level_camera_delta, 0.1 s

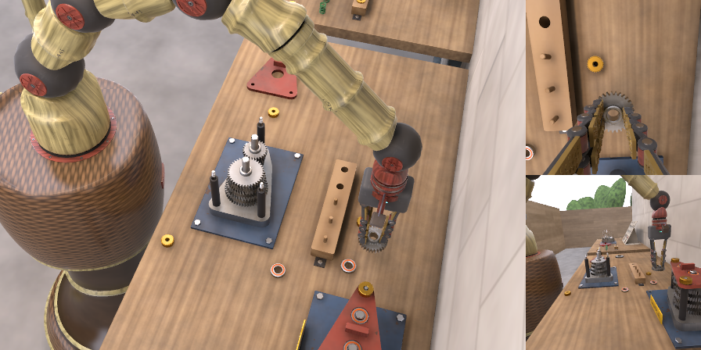R 229 1092 660, 1 100 0, 96 -1 -28, 25. Camera 2018, 0 80 59, 100 0 0

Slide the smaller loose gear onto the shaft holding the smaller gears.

R460478533500500501490
